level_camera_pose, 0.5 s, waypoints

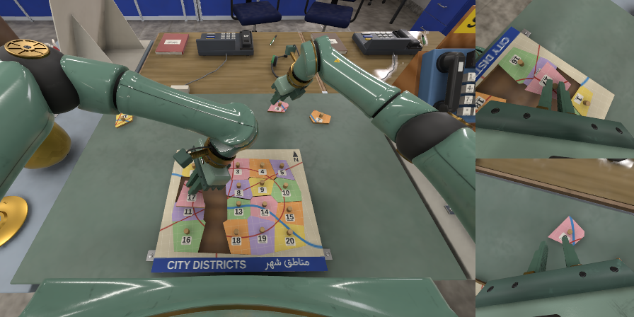R 143 429 528, -22 90 37, 86 1 50, 29. L -114 427 192, -54 82 -21, -37 -1 93, 11. Base. Head 0 57. Camera 499, 0 84 54, 100 0 0
R536607382478590537586501550029 L472607298446582479463499593011 B500500500 E500500

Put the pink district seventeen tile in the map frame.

R541612391485589544594499534029 L485610275447582478461500592000
